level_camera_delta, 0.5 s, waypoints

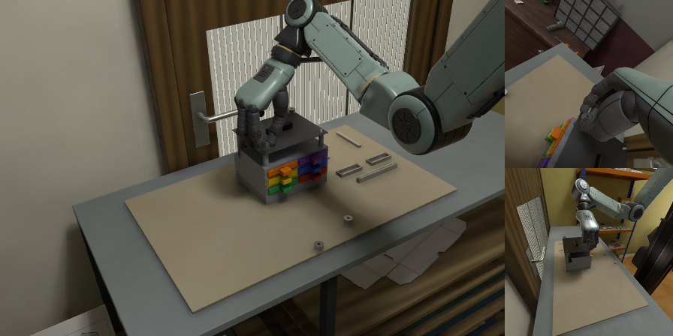R 1 490 882, 0 100 0, -83 0 -55, 7, tips 20 44 148, 30 70 149, 8 70 149, -13 52 68. Base. Camera 654, -3 53 85, 100 6 0

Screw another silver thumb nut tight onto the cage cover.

R500503500500502500493t503517494i498490496m500493497r500499500 B500500500
